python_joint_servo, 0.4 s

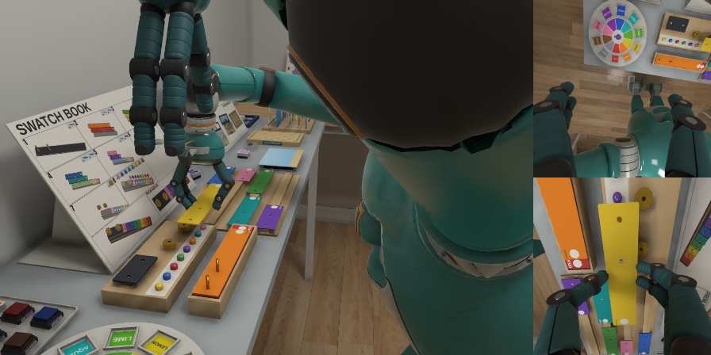R joints 112 63 -61 114 98 -100 84, 464 -129 83, 1 -1 -100, 99 -10 1, 37, tips 0 -27 145, 12 27 146, -12 26 146. L joints 169 85 -91 103 -47 116 -30, 375 250 345, 0 0 -100, 0 -100 0, 126, tips 0 75 145, 12 -74 147, -12 -74 147. Torso joints 338. Base. Camera 265 622 431, 9 -93 -36, -100 -10 0
right.servo_j([1.958, 1.095, -1.067, 1.988, 1.708, -1.739, 1.458])
right.gripper.move(0.037)
right.move_thumb(0.000, -0.027, 0.145)
right.move_index(0.012, 0.027, 0.146)
right.move_middle(-0.012, 0.026, 0.146)
left.servo_j([2.956, 1.491, -1.591, 1.795, -0.822, 2.019, -0.525])
left.gripper.move(0.126)
left.move_thumb(0.000, 0.075, 0.145)
left.move_index(0.012, -0.074, 0.147)
left.move_middle(-0.012, -0.074, 0.147)
torso.move(0.338)
base.move(0.000, 0.000, 0.000)

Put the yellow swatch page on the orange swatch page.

right.servo_j([2.037, 0.852, -1.090, 1.978, 1.715, -1.747, 1.701])
right.gripper.move(0.022)
right.move_thumb(0.000, -0.012, 0.140)
right.move_index(0.012, 0.015, 0.143)
right.move_middle(-0.012, 0.014, 0.143)
left.servo_j([2.954, 1.493, -1.591, 1.799, -0.823, 2.015, -0.525])
torso.move(0.339)
